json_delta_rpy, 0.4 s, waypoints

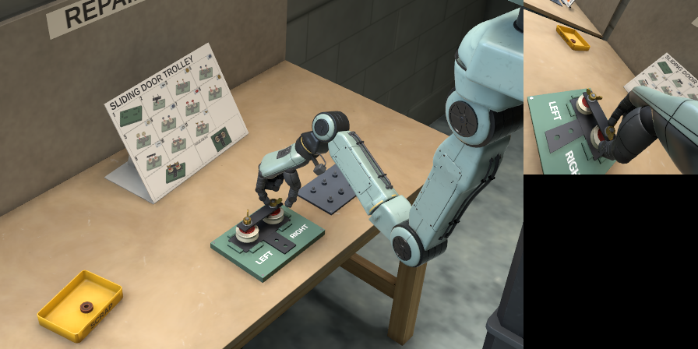R 583 -25 101, -1 -1 -100, 86 52 -1, 21, tips 19 26 149, 20 81 150, 8 52 89, -14 48 79. Base. Camera -394 1164 1390, 51 -60 -62, -75 -66 1

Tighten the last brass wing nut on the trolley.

{"arm": {"position": {"x": 10.4, "y": -10.3, "z": 1.4}, "rotation": {"roll": 0.0, "pitch": -0.3, "yaw": -0.1}, "grip": 0.21, "thumb": {"thumb_x": 0.1, "thumb_y": 0.3, "thumb_z": 0.0}, "index": {"index_x": -1.4, "index_y": 7.0, "index_z": 0.1}, "middle": {"middle_x": 0.0, "middle_y": 0.1, "middle_z": 0.0}, "ring": {"ring_x": 0.0, "ring_y": 0.0, "ring_z": 0.1}}, "base": {"forward": 0.1, "left": 0.0, "turn_left": 0.0}}
